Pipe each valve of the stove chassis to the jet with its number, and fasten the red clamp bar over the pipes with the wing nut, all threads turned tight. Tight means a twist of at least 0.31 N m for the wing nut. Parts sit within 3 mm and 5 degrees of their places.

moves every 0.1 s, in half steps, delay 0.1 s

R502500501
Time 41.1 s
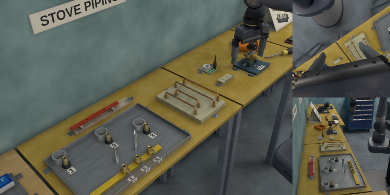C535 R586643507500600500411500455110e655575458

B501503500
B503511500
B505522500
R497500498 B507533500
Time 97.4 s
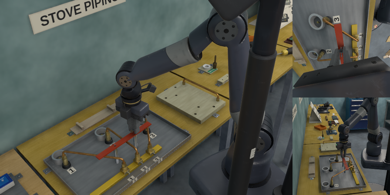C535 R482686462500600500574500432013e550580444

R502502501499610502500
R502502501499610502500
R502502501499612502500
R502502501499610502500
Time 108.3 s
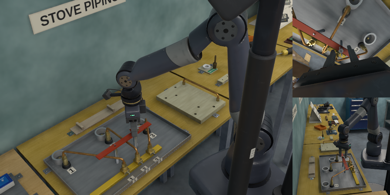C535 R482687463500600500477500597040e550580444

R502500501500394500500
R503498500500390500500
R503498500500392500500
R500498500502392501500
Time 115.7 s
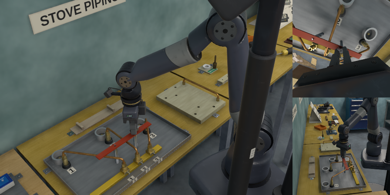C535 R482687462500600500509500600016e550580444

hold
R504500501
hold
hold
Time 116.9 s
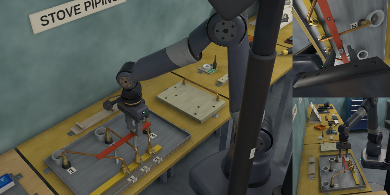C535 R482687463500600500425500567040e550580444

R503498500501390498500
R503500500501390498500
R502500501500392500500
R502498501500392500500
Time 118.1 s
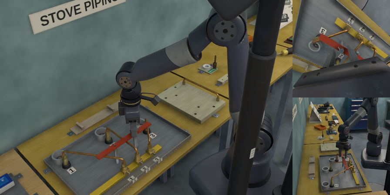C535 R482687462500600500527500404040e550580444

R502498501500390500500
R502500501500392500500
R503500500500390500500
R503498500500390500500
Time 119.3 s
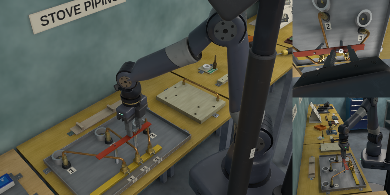C535 R482687462500600500547500588040e550580444

hold
hold
R503498500500500500460
hold
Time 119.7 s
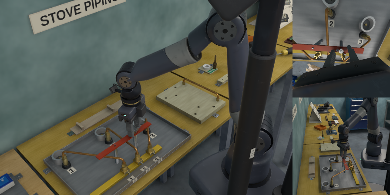C535 R482687462500600500541500591037e550580444

hold
hold
hold
hold
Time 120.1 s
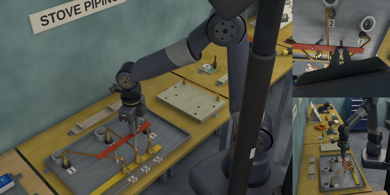C535 R482687462501600500541500591013e550580444

hold
hold
R502498501502532501500
R502498501500566503500
R502498501499590502500
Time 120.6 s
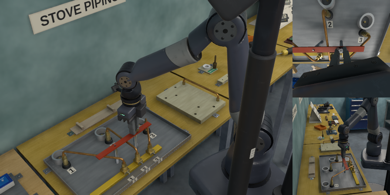C535 R482687462500600500562500579013e550580444

R502498501499604502500
R500500500500608500500
R500500500499608502500
R500498500499608502500
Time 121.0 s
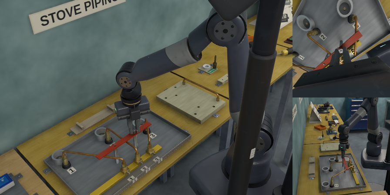C535 R482687462500600500598500520013e550580444

R500498500499610502500
R499498502499610502500
R499498502499610502500
R499500502499610502500
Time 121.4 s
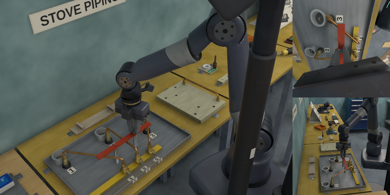C535 R482687462501600500576499434013e550580444

R499500502500612503500
R499498502500610503500
R499498502500608503500
R499498502500608503500
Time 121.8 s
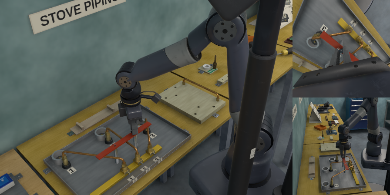C535 R482687462501600500502500400013e550580444

R499498502500610503500
R499500502500610503500
R499500504500610503500
R499498504500610503500
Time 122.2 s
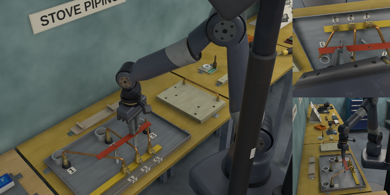C535 R482687462501600499428500431013e550580444

R500498503502610501500
R500498503502610501500
R500498503502608501500
R500500503502608501500
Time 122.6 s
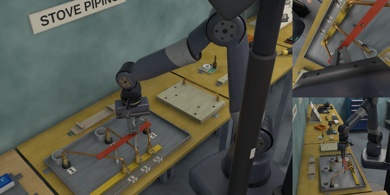C535 R482687462501600499400501505013e550580444

R500500503502610501500
R500498503502610501500
R500498503502610501500
R500498503502610501500
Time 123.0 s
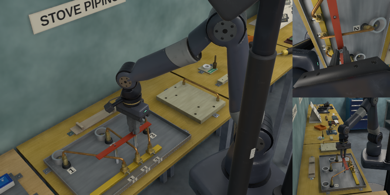C535 R482687462500600500437501578013e550580444

R500498503502606501500
R502500501502596501500
R502500501502578501500
R502500501502546501500
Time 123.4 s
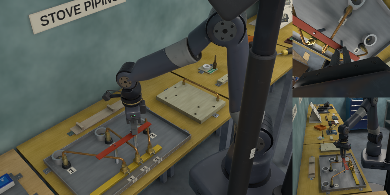C535 R482687462501600500496500600013e550580444

hold
hold
hold
R502498501502500501527
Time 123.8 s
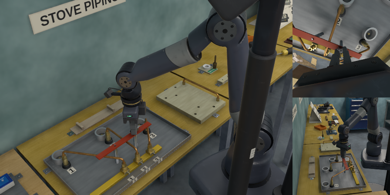C535 R482687462500600500509500600013e550580444

hold
hold
hold
hold
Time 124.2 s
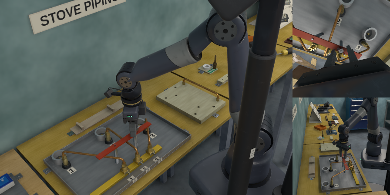C535 R482687462500600500509500600040e550580444

hold
R502500501500484500500
R502500501500452500500
R502500501500424500500
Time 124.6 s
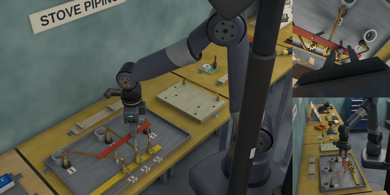C535 R482687462500600500500500600040e550580444

R502498501500404500500
R502498501500394500500
R502498501500392500500
R502500501500390500500
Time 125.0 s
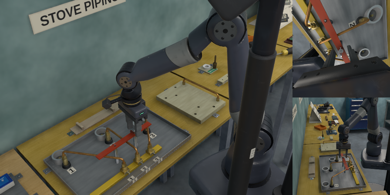C535 R482687463500600500426500567040e550580444

R502500501500390500500
R503498500501390498500
R503498500501390498500
R502498501500392500500
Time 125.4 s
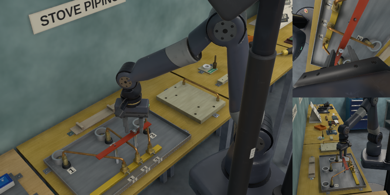C535 R482687462500600500400500490040e550580444

R502500501500392500500
R502500501500392500500
R503500500500390500500
R503498500500392500500
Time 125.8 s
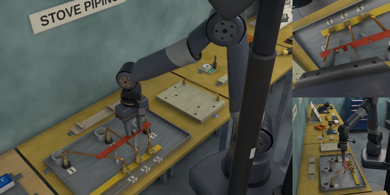C535 R482687463500600500439500420040e550580444

R501498498500390500500
R500498500500390500500
R502500501503390500500
R502500501503392500500
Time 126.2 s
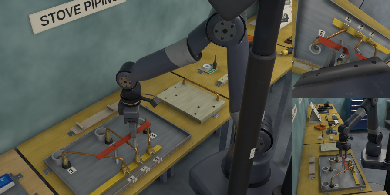C535 R482687463500600500518500402040e550580444

R503498500500392500500
R503498500500390500500
R503498500500392500500
R502498501500390500500
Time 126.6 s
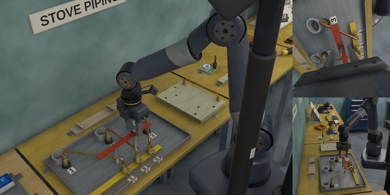C535 R482687462500600500584500446040e550580444

R502500501500390500500
R502500501501390498500
R503500500503390500500
R503498500500390500500
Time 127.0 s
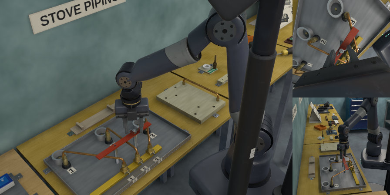C535 R482687462500600500597500525040e550580444

R503498502500390500500
R502498501500398500500
R503498500500412500500
R502498501500438500500
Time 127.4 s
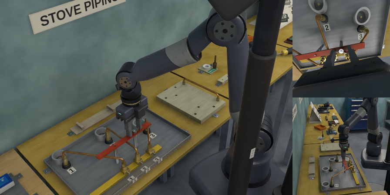C535 R482687462500600500559500581040e550580444

R502500501500472500500
hold
hold
R503498500500500500460
